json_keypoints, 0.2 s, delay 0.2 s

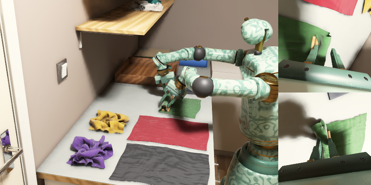R 578 -74 41, -30 1 -95, -95 5 30, 20. L 581 74 45, 53 -2 -85, 84 -4 53, 38. Base. Camera 466 1579 740, 16 -91 -39, -98 -19 3
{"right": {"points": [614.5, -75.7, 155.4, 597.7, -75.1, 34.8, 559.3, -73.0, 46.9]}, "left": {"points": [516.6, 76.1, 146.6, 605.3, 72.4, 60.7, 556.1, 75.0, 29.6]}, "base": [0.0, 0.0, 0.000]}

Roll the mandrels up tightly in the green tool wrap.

{"right": {"points": [614.4, -75.6, 155.7, 594.2, -74.7, 36.2, 562.7, -73.0, 46.2]}, "left": {"points": [555.4, 73.0, 163.8, 622.8, 71.5, 58.5, 555.4, 74.5, 38.8]}, "base": [-0.1, 0.0, 0.000]}
